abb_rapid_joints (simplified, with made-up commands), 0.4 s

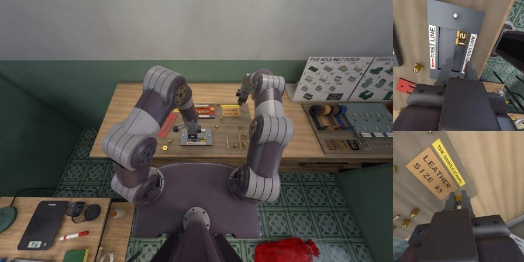R joints 11 52 24 56 -4 38 -77, 606 -304 87, 17 -8 -98, 92 -35 19, 15. L joints -29 26 35 104 13 13 -74, 349 13 73, 0 -6 -100, -100 1 0, 34. Torso joints 737. Base. Head 0 62. Camera 9 -3 794, 47 0 -88, 0 -100 0
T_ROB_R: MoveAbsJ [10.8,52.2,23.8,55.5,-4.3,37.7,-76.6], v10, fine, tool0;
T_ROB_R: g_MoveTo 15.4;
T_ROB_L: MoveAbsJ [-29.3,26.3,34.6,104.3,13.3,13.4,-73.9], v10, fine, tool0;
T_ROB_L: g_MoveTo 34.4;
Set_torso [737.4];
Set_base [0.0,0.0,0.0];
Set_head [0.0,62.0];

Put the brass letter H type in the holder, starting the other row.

T_ROB_R: MoveAbsJ [-2.8,33.1,36.0,77.6,-5.6,28.3,-71.3], v400, fine, tool0;
T_ROB_R: g_MoveTo 9.3;
T_ROB_L: MoveAbsJ [-17.9,21.8,38.2,109.6,9.9,9.6,-82.5], v200, fine, tool0;
Set_base [0.0,-0.1,0.0];
Set_head [0.1,61.9];
